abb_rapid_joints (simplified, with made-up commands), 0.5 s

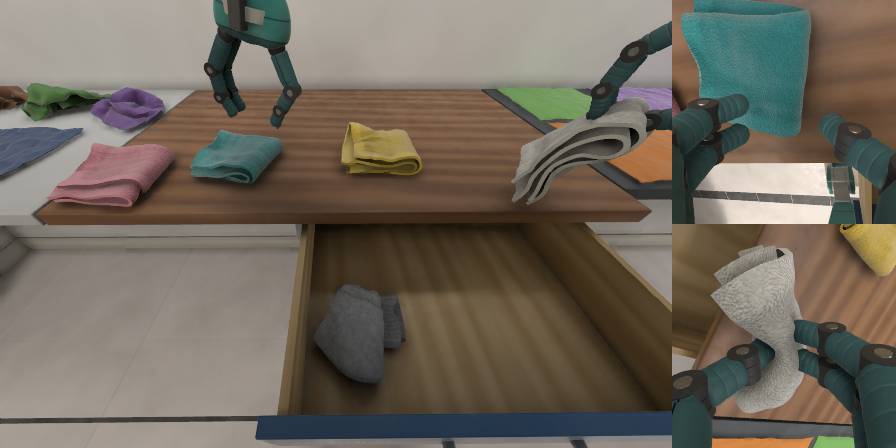R joints 29 71 -13 118 76 -74 4, 457 -305 940, 39 28 -88, 71 51 48, 8, tips 0 -13 145, 12 11 146, -12 13 146. L joints 92 33 -80 67 -99 90 -50, 565 122 904, 5 22 -97, -23 -95 -23, 47, tips 0 33 145, 12 -32 146, -12 -32 146. Torso joints 480. Base. Head 0 45. Camera 189 0 1036, 71 0 -71, 0 -100 0
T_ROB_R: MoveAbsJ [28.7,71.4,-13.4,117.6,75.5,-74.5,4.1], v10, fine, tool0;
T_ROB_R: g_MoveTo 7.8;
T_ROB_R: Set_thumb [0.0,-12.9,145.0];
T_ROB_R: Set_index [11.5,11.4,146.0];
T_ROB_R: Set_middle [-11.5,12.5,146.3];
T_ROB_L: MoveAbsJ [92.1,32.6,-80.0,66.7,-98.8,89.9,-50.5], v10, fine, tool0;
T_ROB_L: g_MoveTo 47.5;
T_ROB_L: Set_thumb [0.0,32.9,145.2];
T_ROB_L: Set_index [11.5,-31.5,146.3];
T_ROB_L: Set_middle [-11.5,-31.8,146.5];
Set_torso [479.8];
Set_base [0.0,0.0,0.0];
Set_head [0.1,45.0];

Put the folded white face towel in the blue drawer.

T_ROB_R: MoveAbsJ [18.3,75.7,-8.9,132.3,66.1,-77.0,31.5], v150, fine, tool0;
T_ROB_R: g_MoveTo 0.0;
T_ROB_R: Set_thumb [0.0,-1.0,139.9];
T_ROB_R: Set_index [11.5,2.3,142.3];
T_ROB_R: Set_middle [-11.5,2.3,142.4];
T_ROB_L: g_MoveTo 47.7;
T_ROB_L: Set_thumb [0.0,32.7,145.6];
T_ROB_L: Set_middle [-11.5,-32.1,147.0];
Set_base [-0.2,0.0,0.0];
